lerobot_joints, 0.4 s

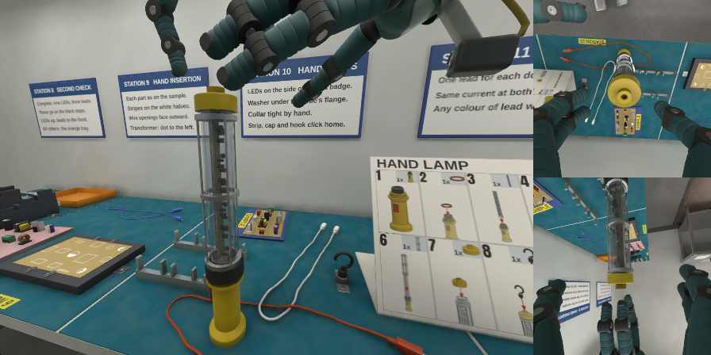R joints 79 72 -49 137 75 -43 -58, 396 -16 335, 40 77 -50, -89 46 0, 126, tips 0 -76 145, 12 74 147, -12 74 147. L joints 138 52 -99 95 -54 80 141, 435 54 372, 11 -4 -99, 25 97 -1, 74, tips 0 46 145, 12 -45 146, -12 -45 147. Torso joints 477. Base. Camera 201 -1 284, 98 -1 -20, -1 -100 0
{"right_j1.pos": 79.4, "right_j2.pos": 72.5, "right_j3.pos": -49.2, "right_j4.pos": 137.3, "right_j5.pos": 75.2, "right_j6.pos": -43.0, "right_j7.pos": -58.2, "right_grip.pos": 100, "right_thumb_x.pos": 0.0, "right_thumb_y.pos": -75.8, "right_thumb_z.pos": 145.2, "right_index_x.pos": 11.5, "right_index_y.pos": 73.7, "right_index_z.pos": 146.9, "right_middle_x.pos": -11.5, "right_middle_y.pos": 74.4, "right_middle_z.pos": 146.9, "left_j1.pos": 138.0, "left_j2.pos": 51.7, "left_j3.pos": -99.1, "left_j4.pos": 95.3, "left_j5.pos": -54.4, "left_j6.pos": 80.3, "left_j7.pos": 140.8, "left_grip.pos": 59, "left_thumb_x.pos": 0.0, "left_thumb_y.pos": 46.2, "left_thumb_z.pos": 145.0, "left_index_x.pos": 11.5, "left_index_y.pos": -45.0, "left_index_z.pos": 146.4, "left_middle_x.pos": -11.5, "left_middle_y.pos": -45.3, "left_middle_z.pos": 146.7, "t1.pos": 476.7, "forward.pos": 0.0, "left.pos": 0.0, "turn_left.pos": 0.0}

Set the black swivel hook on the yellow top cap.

{"right_j1.pos": 79.4, "right_j2.pos": 72.5, "right_j3.pos": -49.2, "right_j4.pos": 137.4, "right_j5.pos": 75.2, "right_j6.pos": -43.0, "right_j7.pos": -58.2, "right_grip.pos": 100, "right_thumb_x.pos": 0.0, "right_thumb_y.pos": -75.2, "right_thumb_z.pos": 145.8, "right_index_x.pos": 11.5, "right_index_y.pos": 73.1, "right_index_z.pos": 146.8, "right_middle_x.pos": -11.5, "right_middle_y.pos": 74.3, "right_middle_z.pos": 146.9, "left_j1.pos": 138.5, "left_j2.pos": 51.6, "left_j3.pos": -98.7, "left_j4.pos": 94.3, "left_j5.pos": -53.9, "left_j6.pos": 81.5, "left_j7.pos": 140.3, "left_grip.pos": 60, "left_thumb_x.pos": 0.0, "left_thumb_y.pos": 47.1, "left_thumb_z.pos": 144.8, "left_index_x.pos": 11.5, "left_index_y.pos": -45.6, "left_index_z.pos": 146.3, "left_middle_x.pos": -11.5, "left_middle_y.pos": -45.2, "left_middle_z.pos": 146.8, "t1.pos": 476.6, "forward.pos": 0.1, "left.pos": 0.0, "turn_left.pos": 0.0}
